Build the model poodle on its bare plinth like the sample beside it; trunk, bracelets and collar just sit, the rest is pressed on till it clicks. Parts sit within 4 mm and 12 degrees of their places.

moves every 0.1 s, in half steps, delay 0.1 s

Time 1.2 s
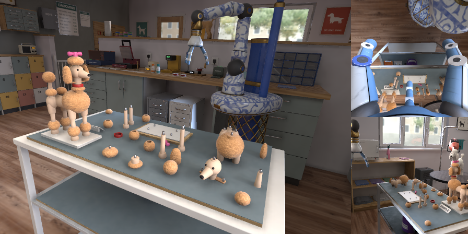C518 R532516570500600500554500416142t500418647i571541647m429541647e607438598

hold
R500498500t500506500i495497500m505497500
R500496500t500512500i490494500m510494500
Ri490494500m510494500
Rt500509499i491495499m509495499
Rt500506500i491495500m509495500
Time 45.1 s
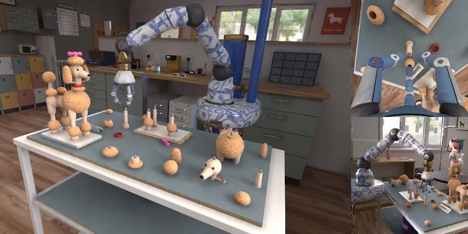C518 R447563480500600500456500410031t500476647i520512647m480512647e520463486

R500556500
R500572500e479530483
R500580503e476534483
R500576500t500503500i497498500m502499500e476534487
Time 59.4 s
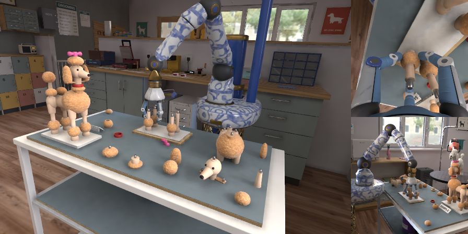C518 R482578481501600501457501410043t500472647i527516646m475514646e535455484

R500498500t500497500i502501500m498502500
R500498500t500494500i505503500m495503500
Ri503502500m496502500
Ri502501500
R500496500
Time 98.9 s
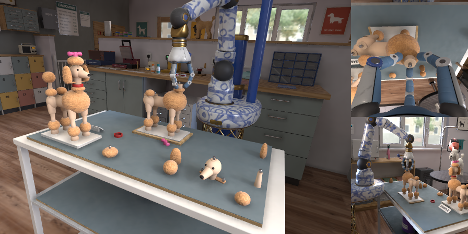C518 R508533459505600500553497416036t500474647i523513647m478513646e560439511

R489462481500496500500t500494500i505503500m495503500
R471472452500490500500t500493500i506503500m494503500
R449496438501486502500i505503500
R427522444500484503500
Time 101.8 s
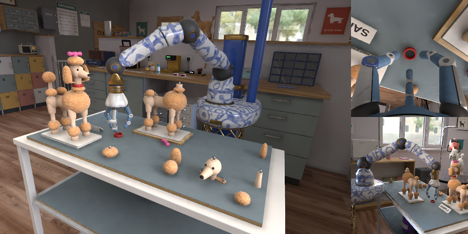C518 R444583454500600500589500454050t500467647i529516647m471517646e513482474

R500530500t500505500i496497500m504498500
R500520500t500505500i496497500
R500510500t500505500i496497500m504498500
Rt500505500i495498500m504498500
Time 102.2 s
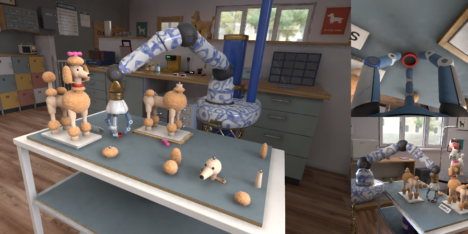C518 R444589454500600500589500454042t500472647i525514647m475515646e512484473

Rt500505500i495498500m504498500
Rt500505500i495498500m504498500
Rt500501500i498499500m504497500
Rt500504498i495497497m504497498
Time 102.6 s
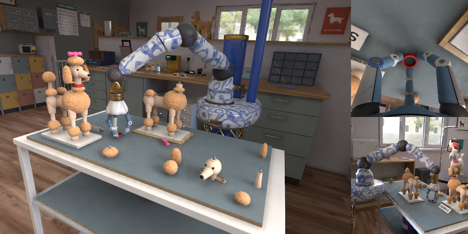C518 R444589454500600500589500454034t500476647i522513647m478513647e512484473

R500496500t500508496i489494495m509494495
R500480500t500512495i485492493m513492493
R501456502
R506426501i487492494e523464506
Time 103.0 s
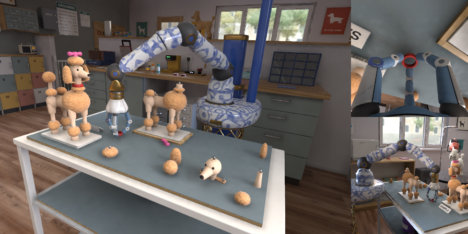C518 R444585454500600500589500454032t500477646i521512646m479512646e513481474

R511404502t500510496e532452507
R520394501m513493494
R528394502
R539398504
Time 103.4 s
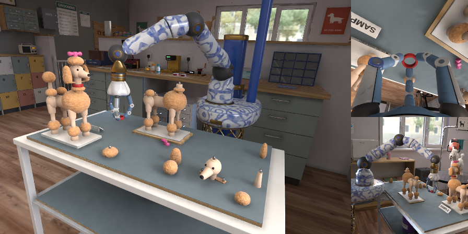C518 R448564454499600500589500454032t500477646i521512646m479512646e521470477

R548402506
R559408505
R567414505e564446526
R575420506e569448530
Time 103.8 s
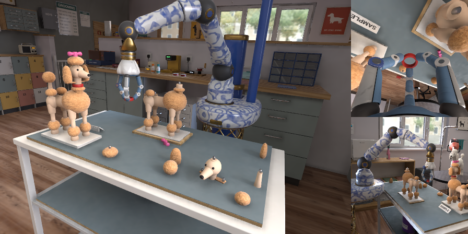C518 R460544455499600499589501454032t500477646i521512646m479512646e534456483

R581428507
R586434508
R593440508
R599448509
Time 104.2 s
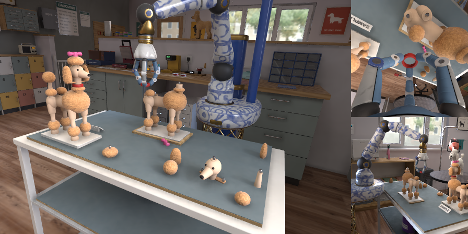C518 R478530457499600499589501454032t500477646i521512646m479512646e549445494

R601456508
R605464507
R602474507
R585490507m514494494
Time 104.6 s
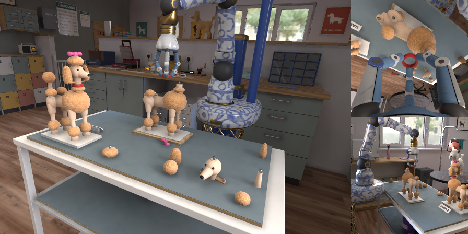C518 R499522459499600499589501454032t500477646i521512646m479512646e559439512

R564504504
R536506502
R513502501
hold
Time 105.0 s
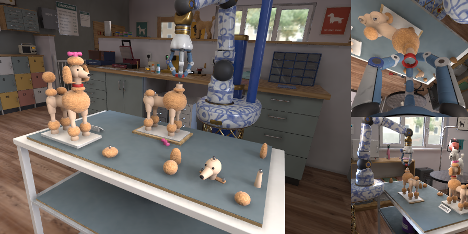C518 R508522459499600500589501454032t500477646i521512646m479513646e561438519

hold
R500500500502500499500
hold
hold
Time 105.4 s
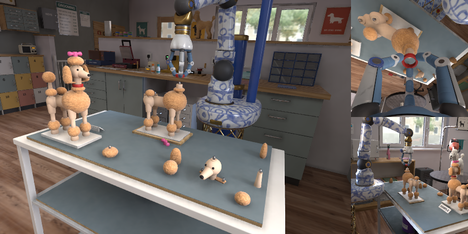C518 R508522459500600501589500454032t500477646i521512646m479513646e561438518

hold
R499516498
R500532497
R502534499
